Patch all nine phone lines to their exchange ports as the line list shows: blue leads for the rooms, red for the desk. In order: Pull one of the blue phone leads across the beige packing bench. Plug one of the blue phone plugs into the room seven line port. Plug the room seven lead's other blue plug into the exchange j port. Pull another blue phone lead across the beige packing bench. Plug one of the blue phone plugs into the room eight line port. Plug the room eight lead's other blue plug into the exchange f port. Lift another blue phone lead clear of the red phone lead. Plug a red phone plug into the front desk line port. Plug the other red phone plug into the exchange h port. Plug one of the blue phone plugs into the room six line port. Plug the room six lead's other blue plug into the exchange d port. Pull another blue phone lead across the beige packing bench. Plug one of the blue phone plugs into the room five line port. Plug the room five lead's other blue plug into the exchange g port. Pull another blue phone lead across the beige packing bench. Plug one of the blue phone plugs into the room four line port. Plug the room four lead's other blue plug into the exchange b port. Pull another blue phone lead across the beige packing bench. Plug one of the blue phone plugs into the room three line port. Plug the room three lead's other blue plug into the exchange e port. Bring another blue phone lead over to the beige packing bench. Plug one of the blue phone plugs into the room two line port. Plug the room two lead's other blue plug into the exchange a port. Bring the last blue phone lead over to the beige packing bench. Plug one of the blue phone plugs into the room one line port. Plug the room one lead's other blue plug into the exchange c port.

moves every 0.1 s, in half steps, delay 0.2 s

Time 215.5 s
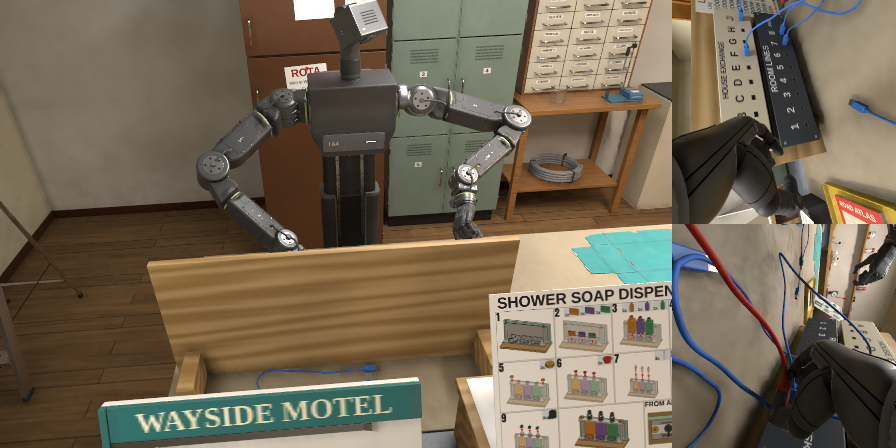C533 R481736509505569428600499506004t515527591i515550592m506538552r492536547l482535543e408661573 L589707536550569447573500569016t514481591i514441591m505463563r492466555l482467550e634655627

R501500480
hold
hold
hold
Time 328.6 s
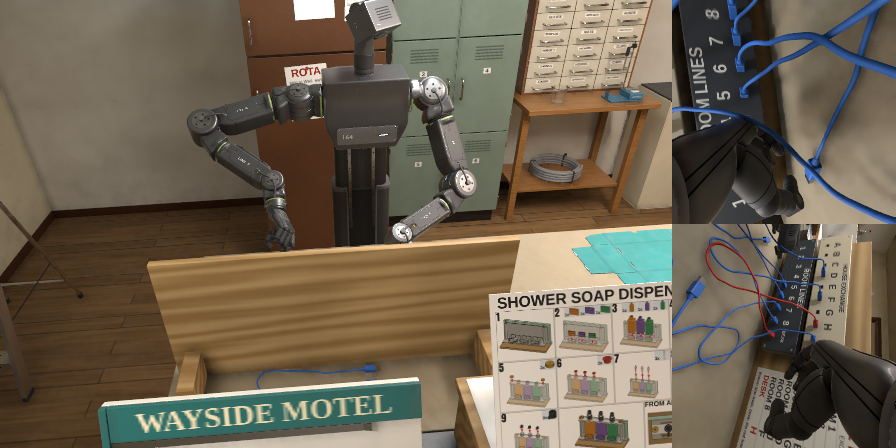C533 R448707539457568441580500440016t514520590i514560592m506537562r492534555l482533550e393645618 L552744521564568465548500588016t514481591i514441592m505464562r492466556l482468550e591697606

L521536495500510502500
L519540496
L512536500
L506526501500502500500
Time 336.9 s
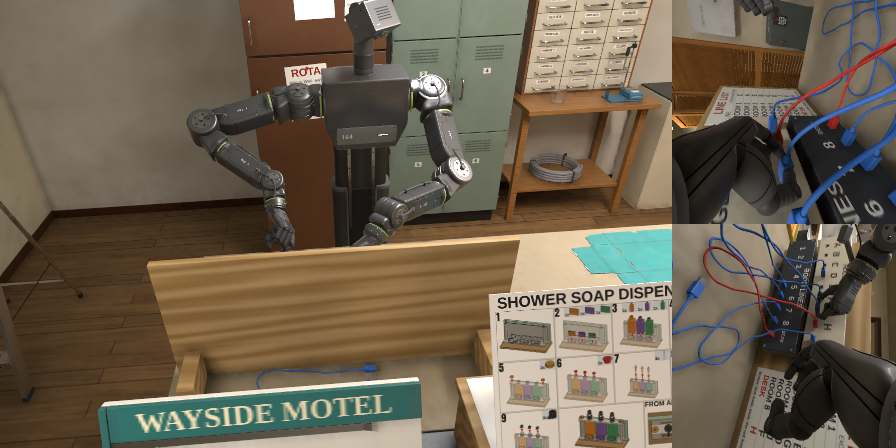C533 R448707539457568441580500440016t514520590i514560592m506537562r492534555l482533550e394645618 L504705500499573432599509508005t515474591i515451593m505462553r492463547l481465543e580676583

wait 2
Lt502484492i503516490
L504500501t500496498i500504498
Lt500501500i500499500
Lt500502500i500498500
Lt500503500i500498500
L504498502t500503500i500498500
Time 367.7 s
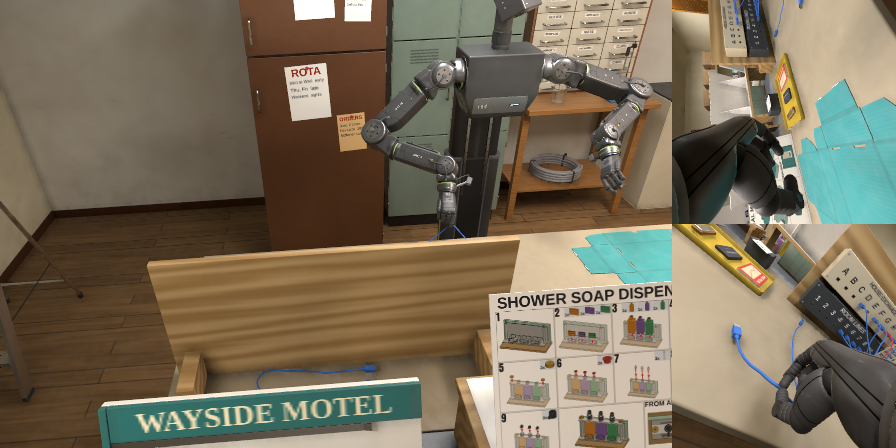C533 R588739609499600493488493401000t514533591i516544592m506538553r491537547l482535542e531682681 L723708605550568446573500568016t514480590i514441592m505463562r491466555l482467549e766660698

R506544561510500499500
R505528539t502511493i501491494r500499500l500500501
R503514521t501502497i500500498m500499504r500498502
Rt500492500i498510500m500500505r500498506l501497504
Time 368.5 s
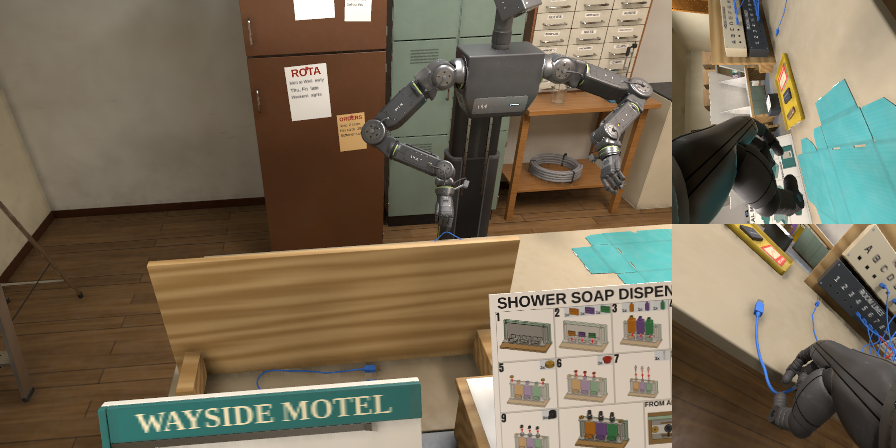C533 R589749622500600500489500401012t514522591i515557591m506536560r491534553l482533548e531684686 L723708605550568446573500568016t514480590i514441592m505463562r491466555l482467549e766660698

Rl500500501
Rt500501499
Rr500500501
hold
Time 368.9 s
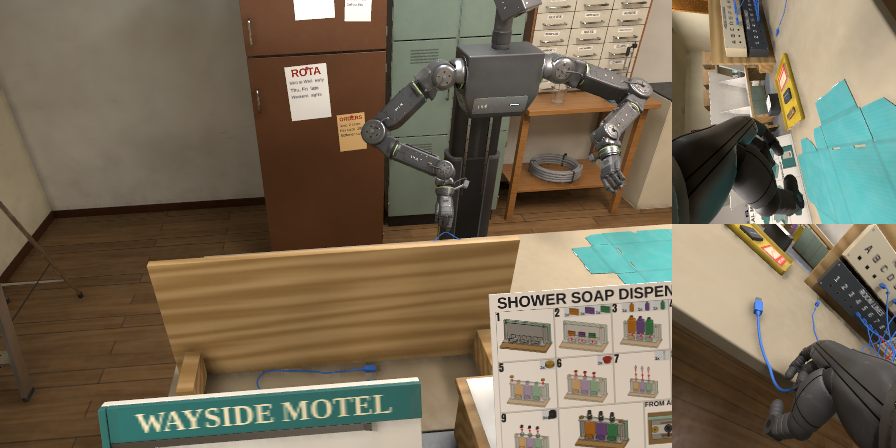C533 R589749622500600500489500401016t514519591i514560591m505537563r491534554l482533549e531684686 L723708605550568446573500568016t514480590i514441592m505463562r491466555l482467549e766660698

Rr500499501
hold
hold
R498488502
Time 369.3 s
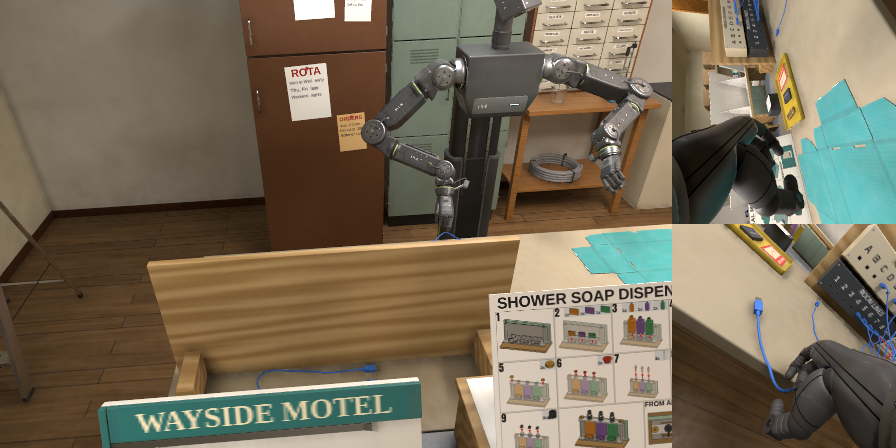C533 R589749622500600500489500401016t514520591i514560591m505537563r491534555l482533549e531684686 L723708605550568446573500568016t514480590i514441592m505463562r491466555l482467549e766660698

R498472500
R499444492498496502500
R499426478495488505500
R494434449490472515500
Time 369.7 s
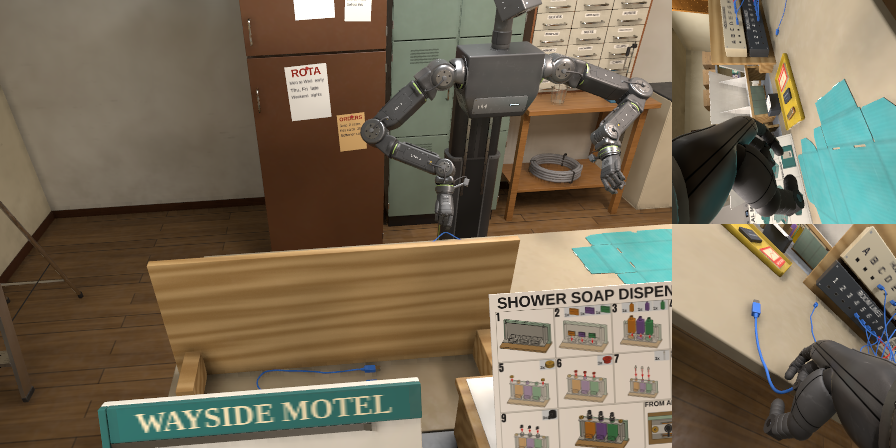C533 R589744621500600499489499401016t514520591i514560591m505537563r491534556l482533549e530683686 L723708605550568446573500568016t514480590i514441592m505463562r491466555l482467549e766660698

R492456420485458520500
R488476402481448526500
R489486394478444528500
R487492394476442527500e504482450
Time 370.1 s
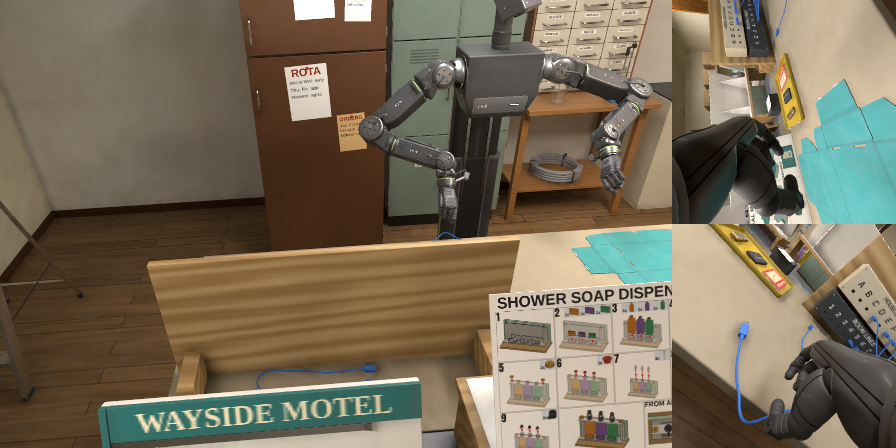C533 R588735609490599491511492401016t514520591i514560591m505537563r491534556l482533549e528679680 L723708605550568447573500568016t514480590i514441592m505463562r491466555l482467549e766660698

R487494394476442527500
R485494393476442527500
R487494394476442527500
R487494394476442527500
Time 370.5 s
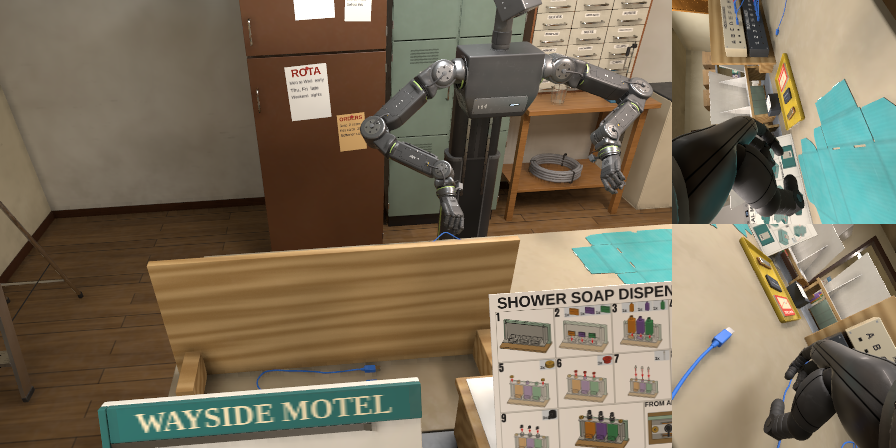C533 R586734590480594473546484412016t514520591i514560591m505537563r491534556l482533549e529676671 L723708605550568446573500568016t514480590i514441592m505463562r491466555l482467549e766660698

R487496394479442526500
R487496394479442526500
R485496395477442525500
R487494396476442527500
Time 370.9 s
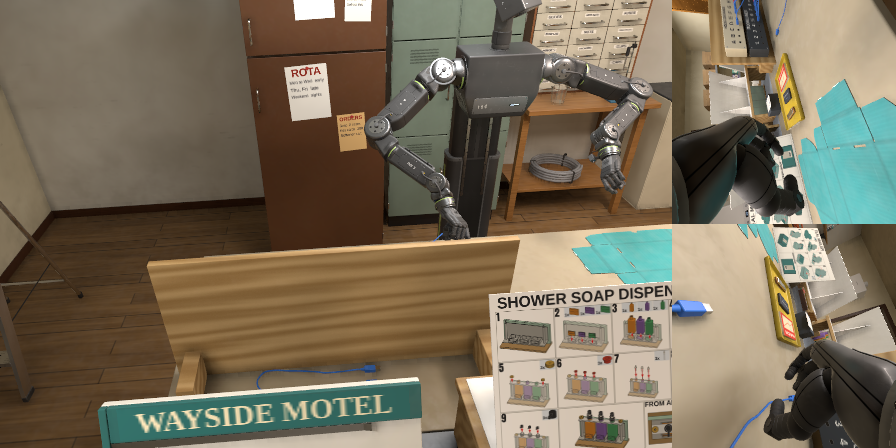C533 R584734571478586454575485436016t514520591i514560591m505537563r491534556l482533549e533672660 L723708605550568447573500568016t514480590i514441592m505463562r491466555l482467549e766660698

R485494395476442527500
R479492395476446527500e587404372
R473486396477450525500e604432392
R478484419483460522500
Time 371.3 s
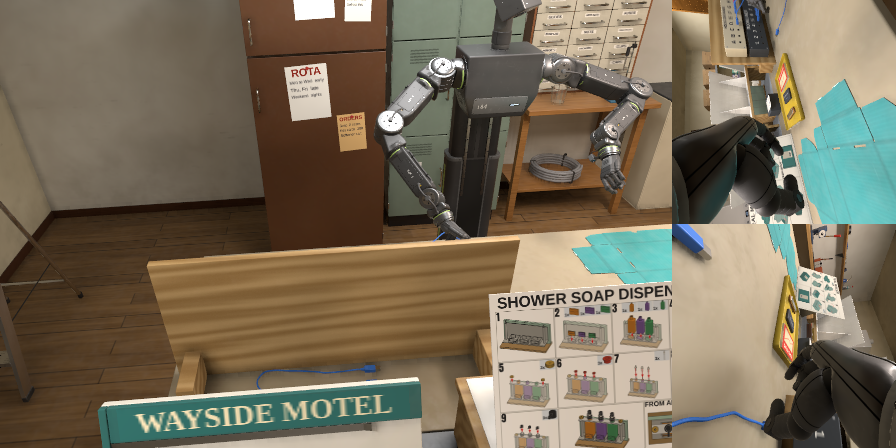C533 R583734552485576436594491468016t514520591i514560591m505537563r491534556l482533549e542658641 L723708605550568447573500568016t514480590i514441592m505463562r491466555l482467549e766660698

R489486446490470517500
R493492475495484509500
hold
R498500502
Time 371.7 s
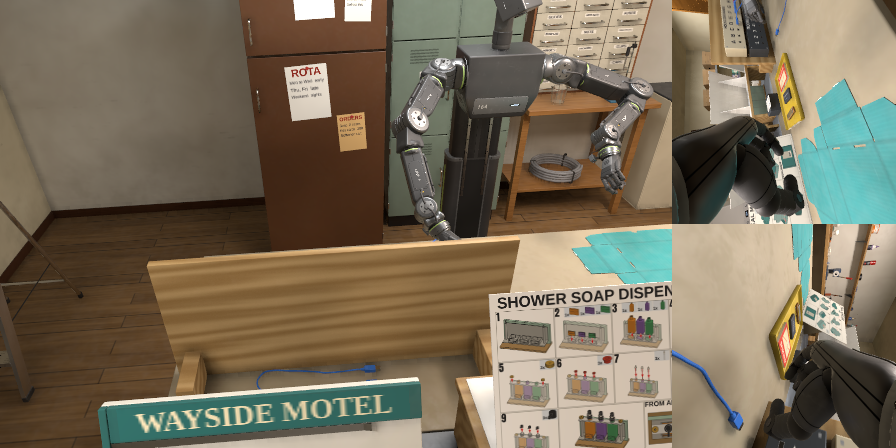C533 R580731540491569428599499488016t514520591i514560591m505537563r491534556l482533549e555655631 L723708605550568447573500568016t514480590i514441592m505463562r491466555l482467549e767660698

hold
hold
hold
hold
R501500504
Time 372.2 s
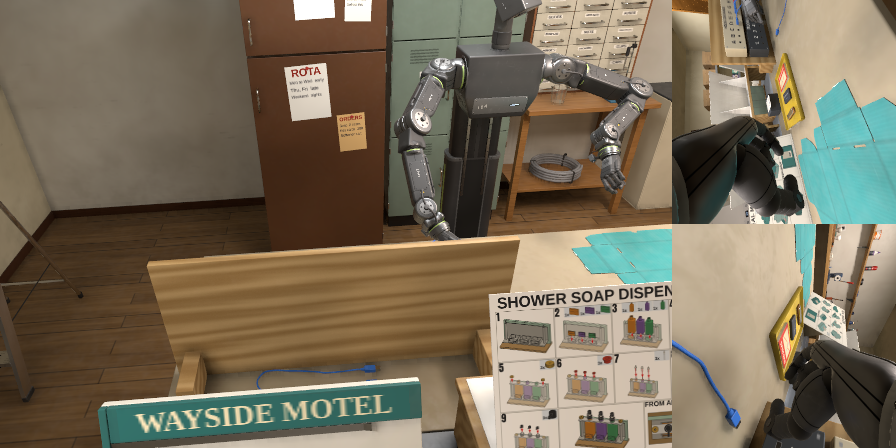C533 R580732539491568427599500488016t514520591i514560591m505537563r491534556l482533549e556655631 L723708605550568447573500568016t514480590i514441592m505463562r491466555l482467549e767660698

R507506509
R520518517502500496500
R537532529505502493500
R553542541505504491500e492538515
R570548551506504487500e489546523
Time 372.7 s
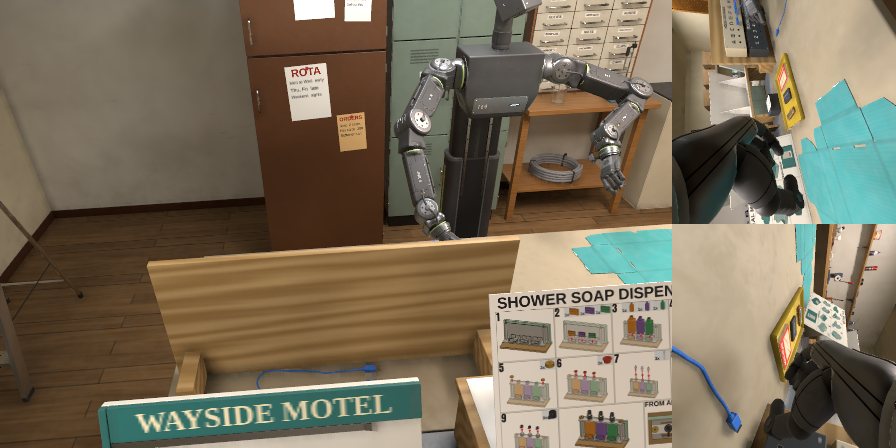C533 R582733541492569428599499488016t514520591i514560591m505537563r491534556l482533549e556656632 L723708605550568447573500568016t514480590i514441592m505463562r491466555l482467549e767660698

R579546560506504485500e486552529
R588536566506504485500e486554534
R592522568506506485500
R591508574508510481500
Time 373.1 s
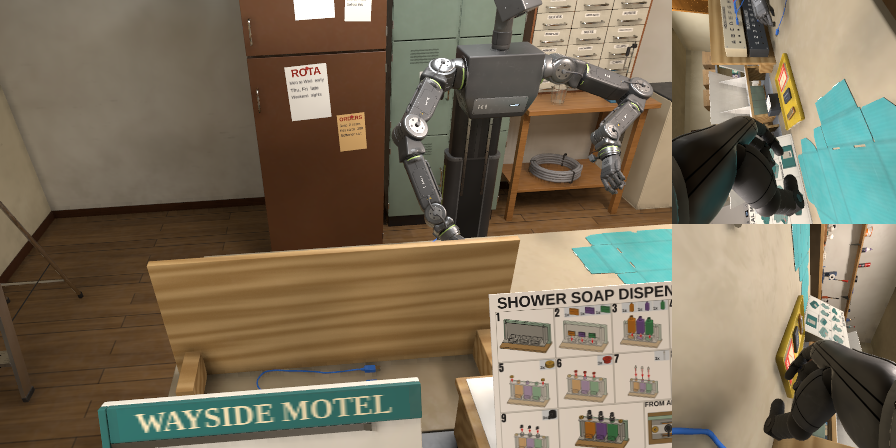C533 R594742549496572431599492485016t514520591i514560591m505537563r491534556l482533549e553665636 L723708605550568446573500568016t514480590i514441592m505463562r491466555l482467549e767660698

R585494577513516479500
R567474577513518477500
R544452570512520481500e470562577
R513432560508522485500e467556585
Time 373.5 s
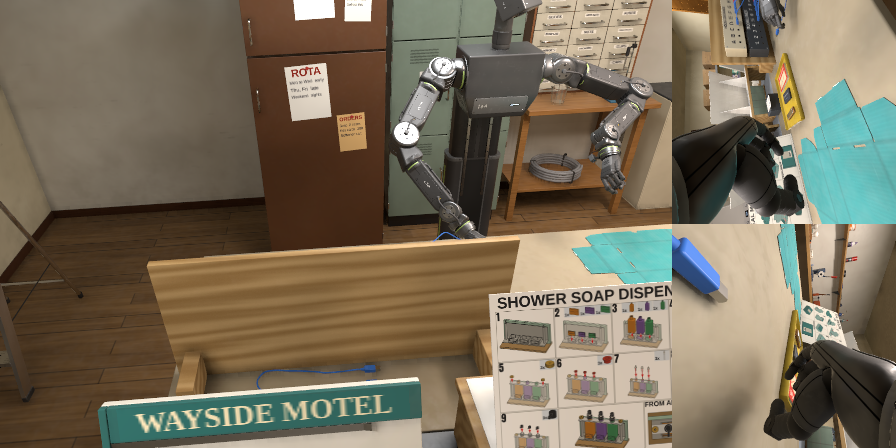C533 R610744562499577436596483477016t514520591i514560591m505537563r491534556l482533549e548676646 L723708605550568447573500568016t514480590i514441592m505463562r491466555l482467549e766660698

R481416554505524493500e464548590
R450404548502524498500e462538592
R424396547499524506500e462528594
R403394548497524512500e462520592
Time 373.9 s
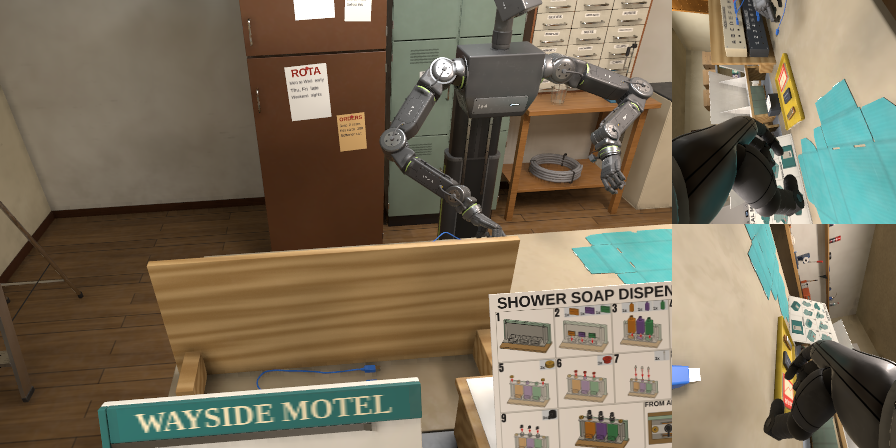C533 R612732573496580441590477464016t514520591i514560591m505537563r491534556l482533549e542684662 L723708605550568446573500568016t514480590i514441592m505463562r491466555l482467549e766660698

R393396551494522517500e464512590
R388400554493522521500e467504585
R394404557495520524500e470496577
R402412560495518526500e473492567
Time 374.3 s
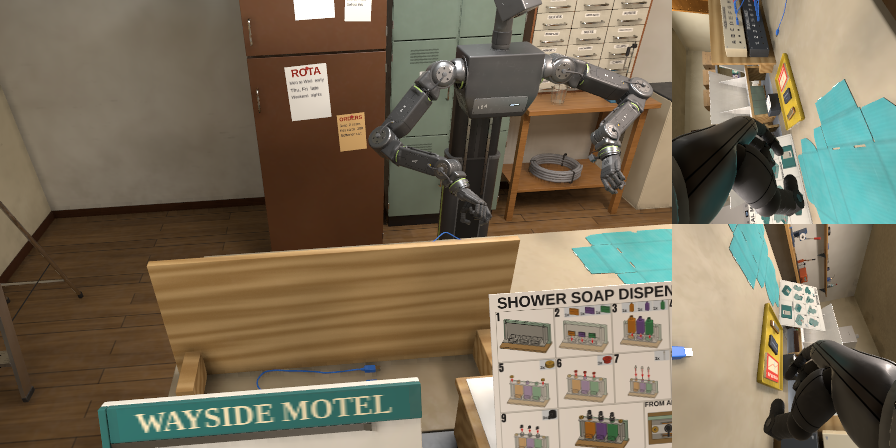C533 R595714581483579441586482452016t514520591i514560591m505537563r491534556l482533549e535686677 L723708605550568446573500568016t514480590i514441592m505463562r491466555l482467549e766660698

R416422558495516526500e479490558
R429436551495514526500e482490546
R444448543497512522500e488490535
R460460533498508516500e493494523
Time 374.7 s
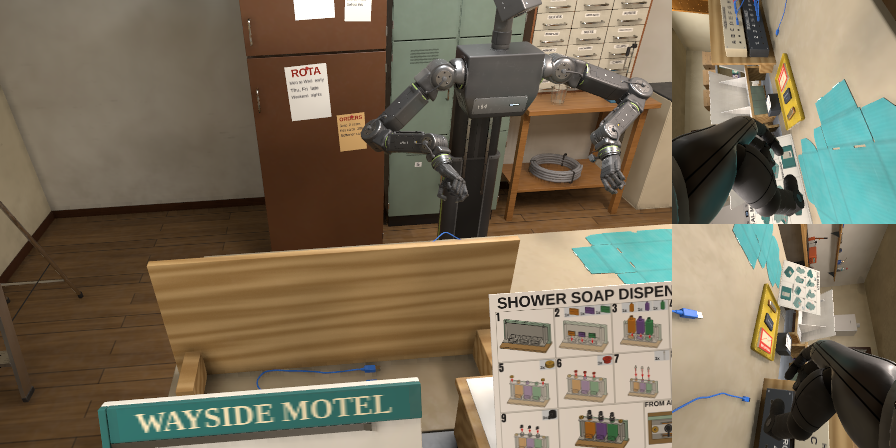C533 R578699591466573440583493444016t514520591i514560591m505537563r491534556l482533549e530684689 L723708605550568446573500568016t514480590i514441592m505463562r491466555l482467549e766660698

R475474523498506512500e494496513
Re497498506
hold
hold
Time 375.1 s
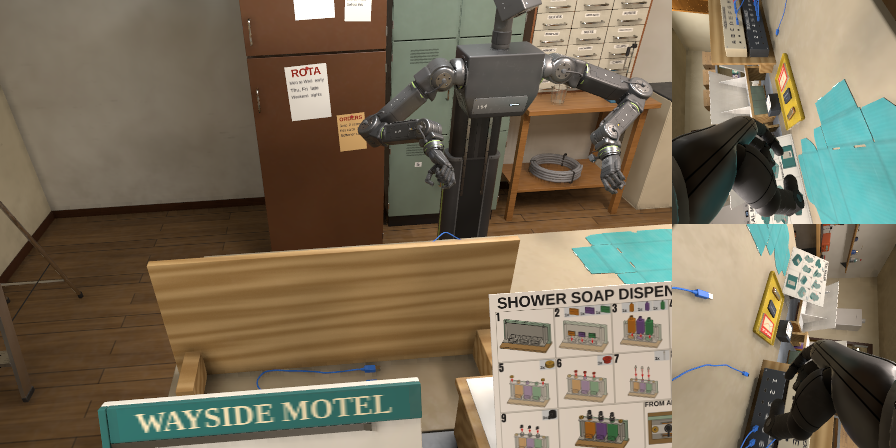C533 R571692597457568441580500440016t514520591i514560591m505537563r491534556l482533549e529683692 L723708605550568446573500568016t514480590i514441592m505463562r491466555l482467549e766660698

hold
L484504498500506500500
L465510492500512500500
L430522481500522500500
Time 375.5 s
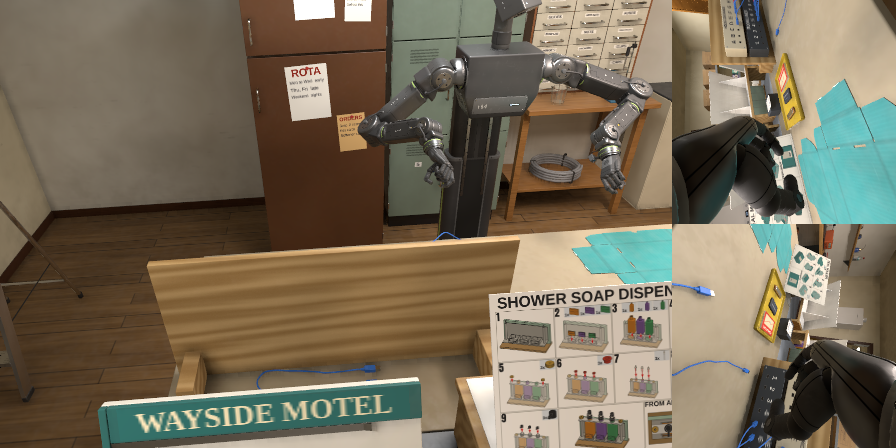C533 R571692597456568441580500440016t514520591i514560591m505537563r491534556l482533549e529683692 L722708605549568446574500567016t514480590i514441592m505463562r491466555l482467549e766660698

L401534471500532500500
L378542464500542500500
L366544461498546500500
L360546458498548502500
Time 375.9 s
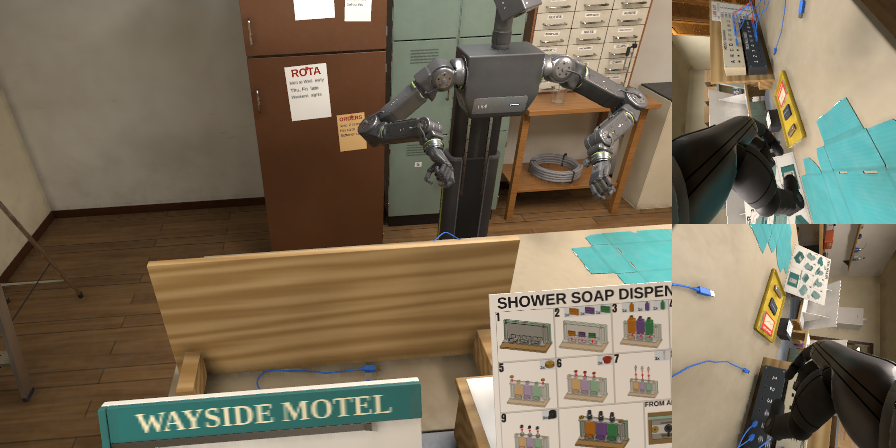C533 R571692597456568441580500440016t514520591i514560591m505537563r491534556l482533549e529683692 L707713600540568439584499554016t514480590i514441592m505463562r491466555l482467549e760672692

L360546458500548502500
L364544461500546502500
L374540464500544500500
L399532471500536502500
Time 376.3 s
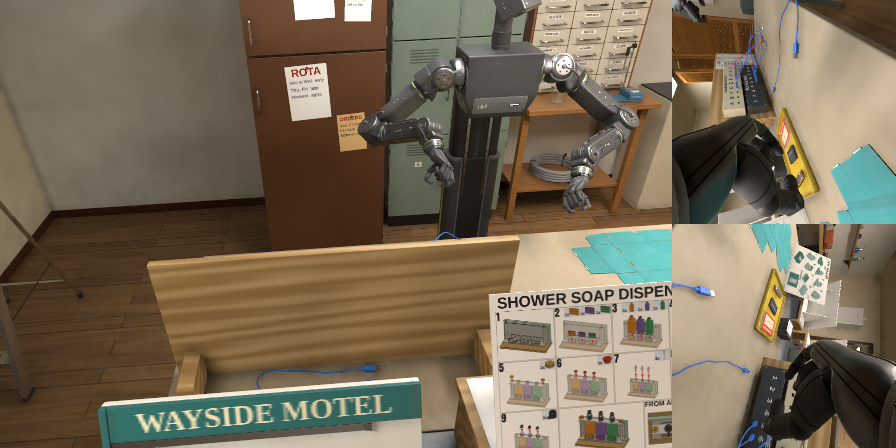C533 R571692597456568442580500440016t514520591i514560591m505537563r491534556l482533549e529683692 L683721592522568430596500529016t514480590i514441592m505463562r491466555l482467549e749682679

L428522479500526502500
L461512489
L484504498
L498500502500502500500
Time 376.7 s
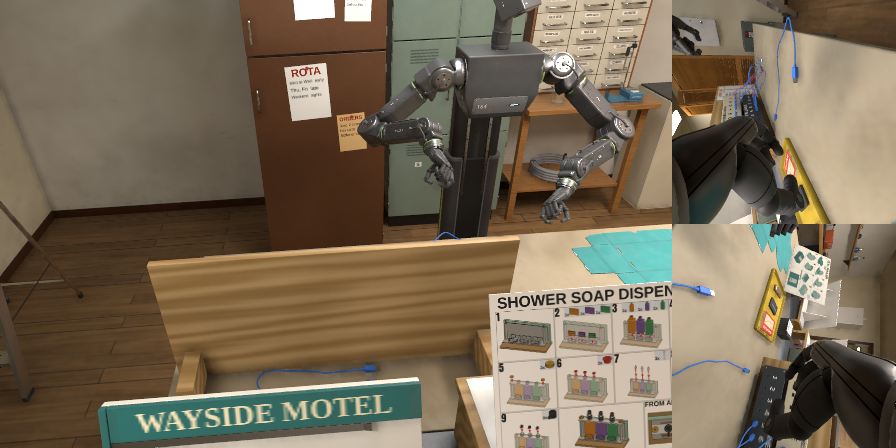C533 R571692597456568442580500440016t514520591i514560591m505537563r491534556l482533549e529683692 L668726587509568427599500512016t514480590i514441592m505463562r491466555l482467549e742684669

hold
hold
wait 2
B502498499
B508494496
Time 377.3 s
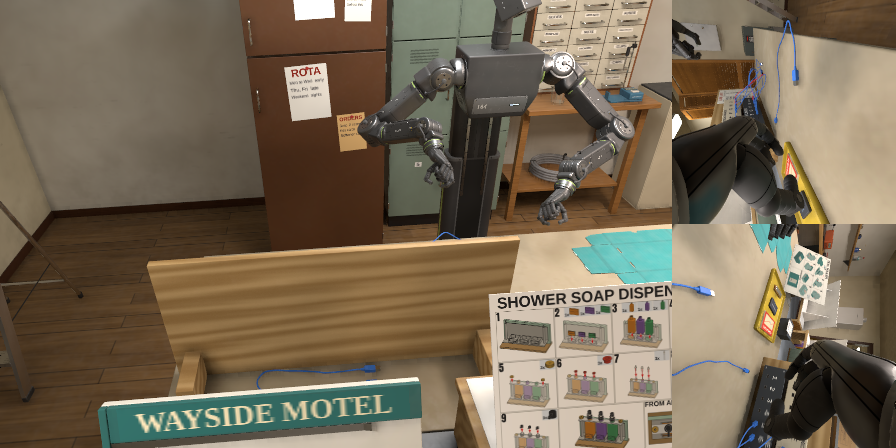C533 R571692597456568441580500440016t514520591i514560591m505537563r491534556l482533549e529683692 L667726587508568427599500512016t514480590i514441592m505463562r491466555l482467549e742684668

B516487491
B525480487
R493504495 B532474483
B539469479
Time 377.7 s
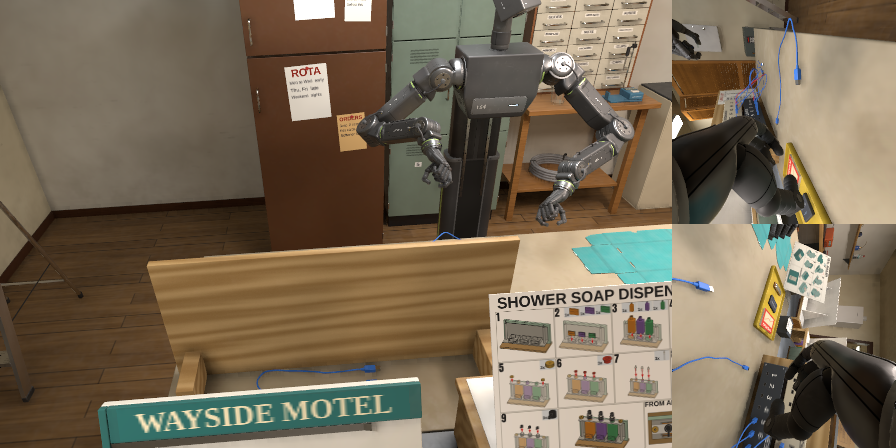C533 R566691594455568442579500438016t514520591i514560591m505537563r491534556l482533549e524683688 L662726582507568427600500510016t514480590i514441592m505463562r491466555l482467549e736684659

B544464476
B549460473
B551457472
B552456471
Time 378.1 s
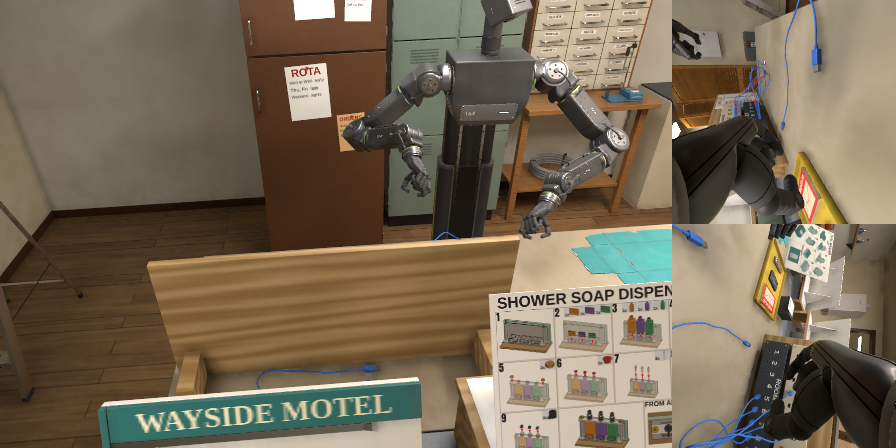C533 R544692581451568445575500433016t514520591i514560591m505537563r491534556l482533549e508683677 L640726563502568427600500503016t514480590i514441592m505463562r491466555l482467549e718684634

B552457471
B551458472
B548461474
B544464477
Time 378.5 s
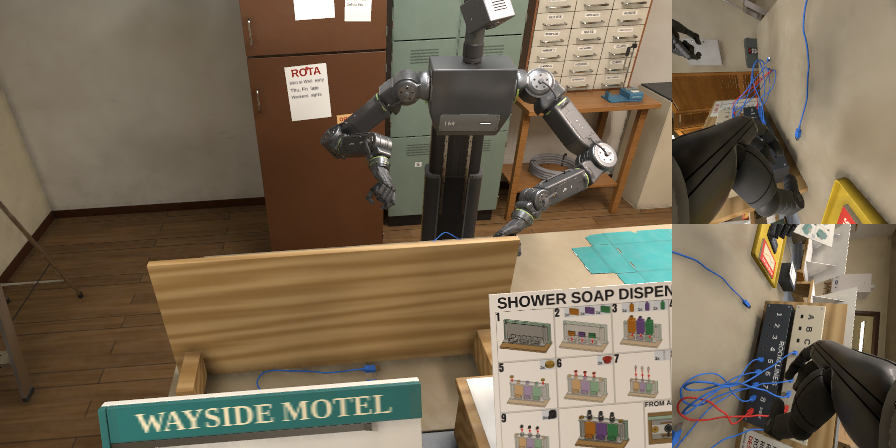C533 R514692566447568450569500427016t514520591i514560591m505537563r491534556l482533549e487683666 L608726540496568427600500495016t514480590i514441592m505463562r491466555l482467549e693684605

R503496504500500500500 B538469479
B531475483
B523481487
B515488492
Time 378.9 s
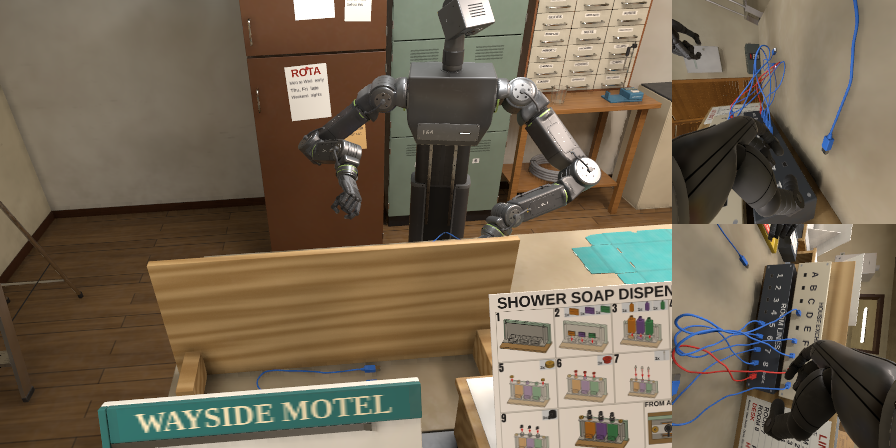C533 R490692557444568454564500423016t514520591i514560591m505537563r491534556l482533549e471683659 L582727524491568428599500488016t514480590i514441592m505463562r491466555l482467549e673684585

B507495496
hold
hold
hold
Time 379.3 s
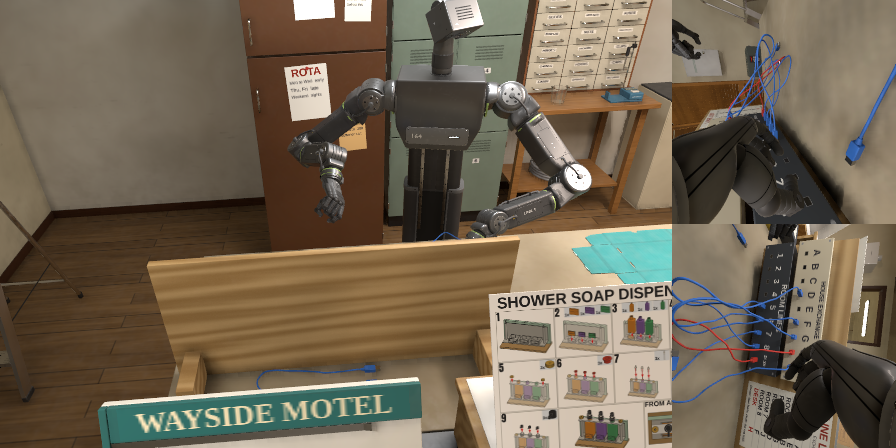C533 R483692554443568455562500422016t514520591i514560591m505537563r491534556l482533549e467683657 L574726520490568428599500486016t514480590i514441592m505463562r491466555l482467549e668684580

hold
hold
hold
hold
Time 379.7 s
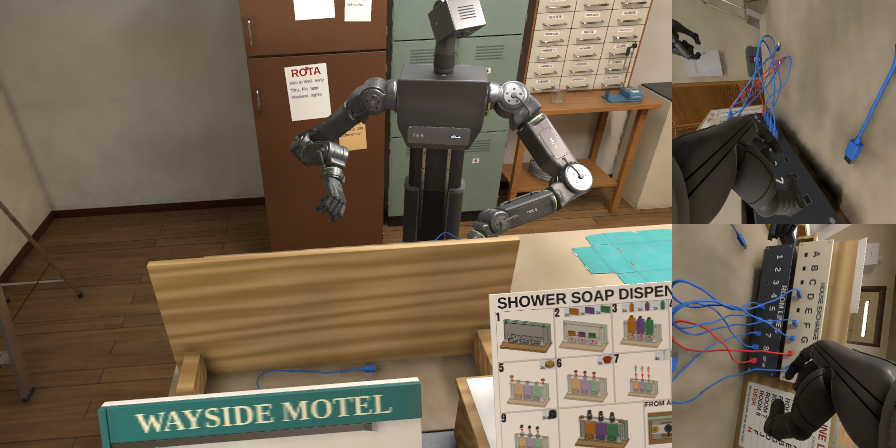C533 R484692554443568455562500422016t514520591i514560591m505537563r491534556l482533549e467683657 L575726520490568428599500486016t514480590i514441592m505463562r491466555l482467549e667684580

hold
L500498512
L499502522
L498518528
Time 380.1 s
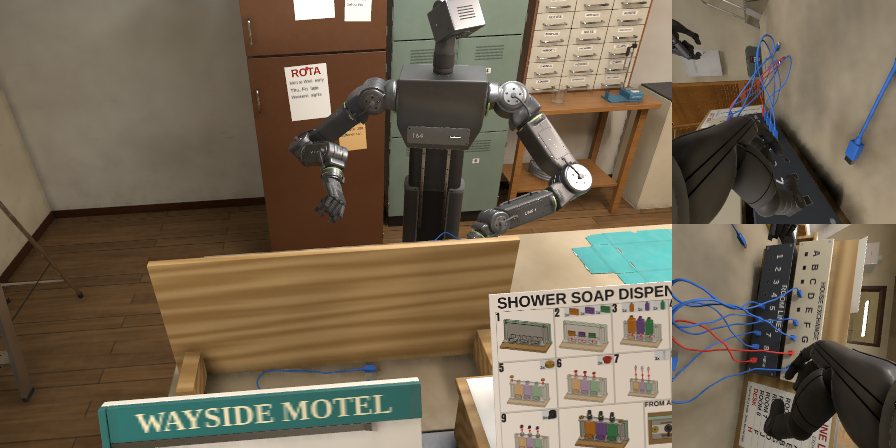C533 R484692555443568455562500422016t514520591i514560591m505537563r491534556l482533549e467683657 L575726520490568428599500486016t514480590i514441592m505463562r491466555l482467549e668684580

L499538524
L499566506
L502584488
L502578482
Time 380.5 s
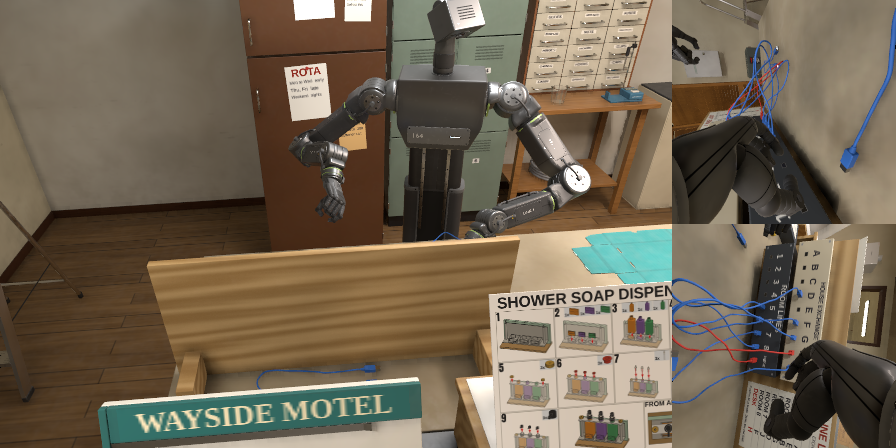C533 R484692554443568455562500422016t514520591i514560591m505537563r491534556l482533549e467683657 L574730524490568428599500486016t514480590i514441592m505463562r491466555l482467549e667687583

L501558490
L502530498
hold
hold
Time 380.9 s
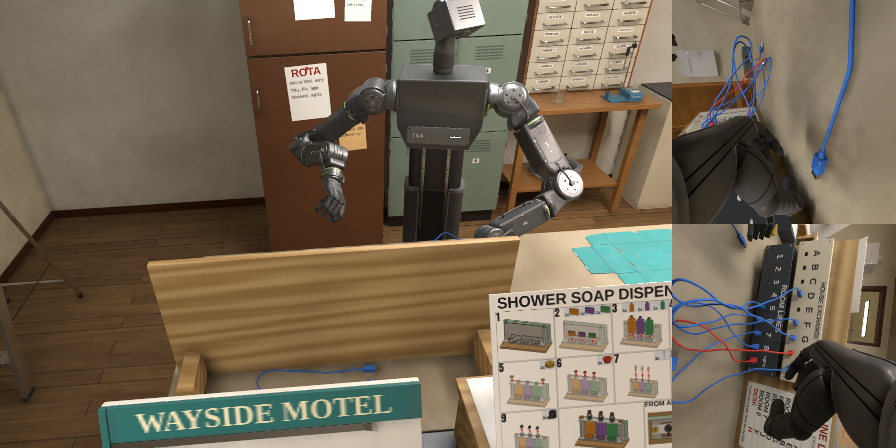C533 R483692554443568455562500422016t514520591i514560591m505537563r491534556l482533549e467683657 L574743521490568428599500486016t514480590i514441592m505463562r491466555l482467549e663690584

hold
hold
L500506498
L499514496500498500500
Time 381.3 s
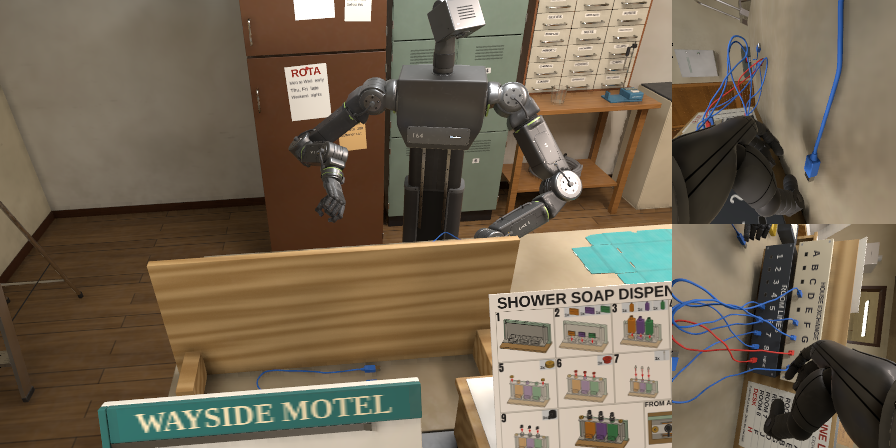C533 R484692554443568455562500422016t514520591i514560591m505537563r491534556l482533549e467683657 L574744522490568428599500486016t514480590i514441592m505463562r491466555l482467549e663690584

L497526490500496500500
L496536487
L495538489498496500500
L499536494
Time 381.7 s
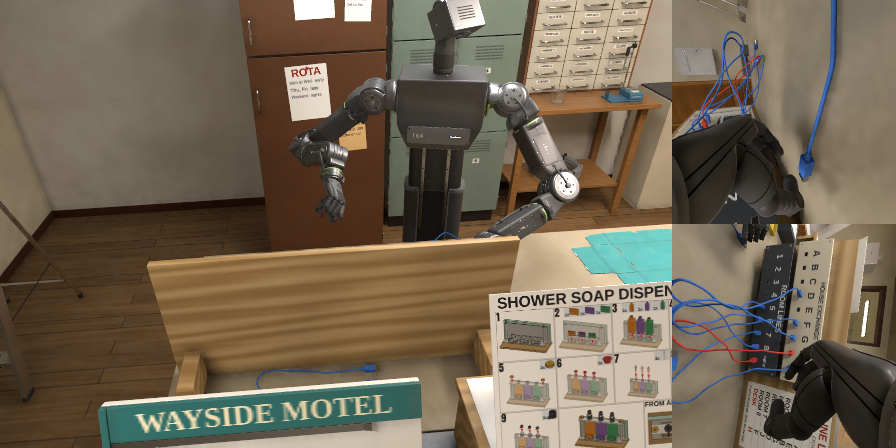C533 R484692554443568455562500422016t514520591i514560591m505537563r491534556l482533549e467683657 L574748520491568428599500488016t514480590i514441592m505463562r491466555l482467549e660692584

L500526500
L502516500
hold
hold
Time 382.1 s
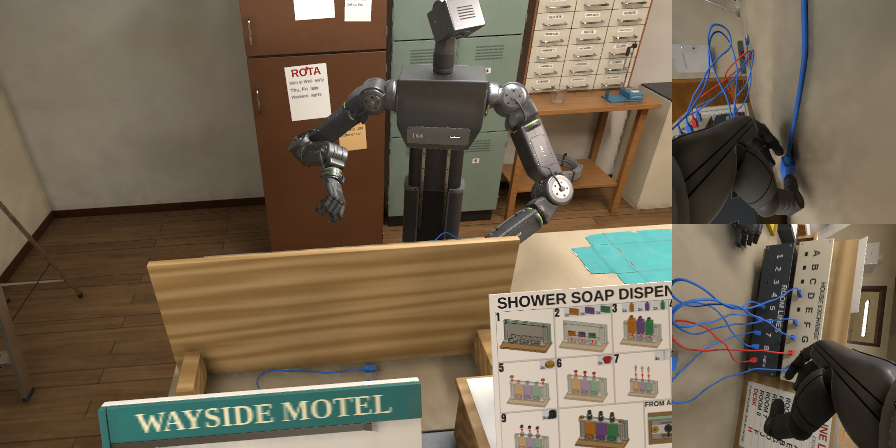C533 R483692554443568455562500422016t514520591i514560591m505537563r491534556l482533549e467683657 L573753519492568427599500489016t514480590i514441592m505463562r491466555l482467549e657694585

hold
Lt500497500i500503500l501501501
Lt500495500i500505500
hold
Li501505500
Li501505500
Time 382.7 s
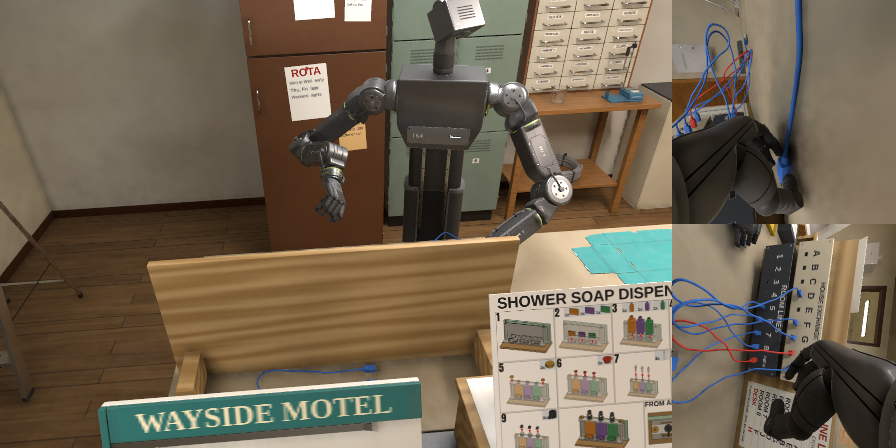C533 R483692554443568455562500422016t514520591i514560591m505537563r491534556l482533549e467683657 L574753519492568427599500489011t514477590i514444592m505463562r491466555l482467550e657694585

Lt501499500i501505500
Lt500498500i500505500
Lt500497500i500504500
Lt500501500i500501500
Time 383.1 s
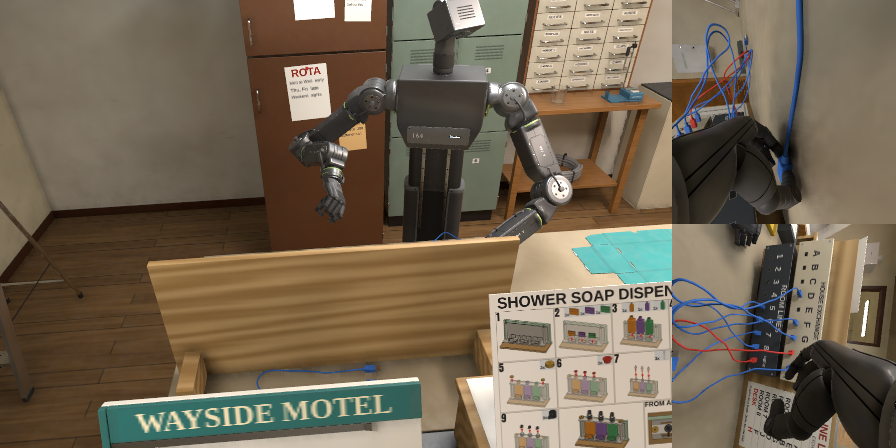C533 R483692554443568455562500422016t514520591i514560591m505537563r491534556l482533549e467683657 L573753519492568427599500489007t514475590i515448592m505463562r491466555l482468550e657694585

Lt501493496i502508495m500500499r500500499l500500499
Lt502485491i503515490m500500497r500500497l500500498
Lt503479487i504519486
Lt503480489m500500497l501500498
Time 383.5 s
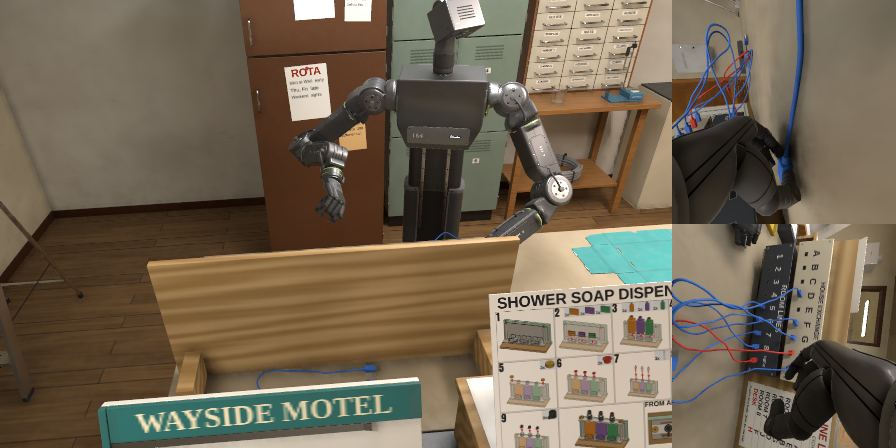C533 R483692554443568455562500422016t514520591i514560591m505537563r491534556l482533549e467683657 L573753519492568427599500489005t514474590i516450591m505463562r491466555l482467550e657694585

Lt503479488i504520486m500500497r500500498l501500498
Lr500500498
Lm500500497r500500498l500500498
Lt502481488i504519487r500500498l500500498
